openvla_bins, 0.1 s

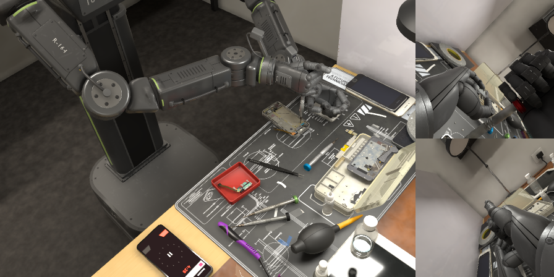R 260 -155 890, 94 -29 19, 34 68 -64, 0, tips 46 84 65, 19 39 47, 4 38 45, -11 35 39, -24 37 53. L 261 -54 911, -20 75 -63, -97 -8 21, 12, tips 14 -22 90, 14 -57 91, 5 -36 62, -8 -33 55, -18 -33 50. Base. Camera 763, -11 -65 -75

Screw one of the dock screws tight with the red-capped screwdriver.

128 128 128 128 128 128 0 128 128 128 128 128 128 128 128 128 128 128 128 128 128 128 128 128 128 128 128 128 37 128 128 128 128 128 128 128 128 128 128 128 128 128 128 128 128 128 128
